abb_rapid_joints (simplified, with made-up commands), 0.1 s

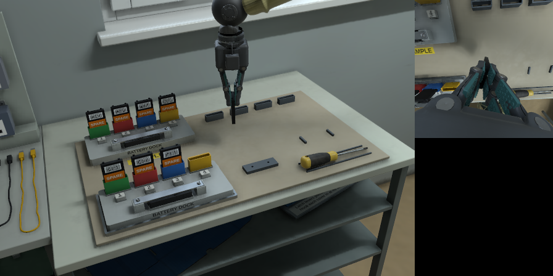R joints 128 30 46 93 123 69 84, 800 -166 166, 0 0 -100, -64 -77 0, 8. Torso joints 501. Base. Camera 71 503 667, 66 -52 -54, -64 -76 -5
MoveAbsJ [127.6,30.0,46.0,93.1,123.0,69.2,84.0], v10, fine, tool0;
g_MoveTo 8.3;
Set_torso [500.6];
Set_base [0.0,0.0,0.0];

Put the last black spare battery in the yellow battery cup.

MoveAbsJ [129.7,25.8,44.6,94.3,126.5,66.9,102.9], v300, fine, tool0;
g_MoveTo 0.5;
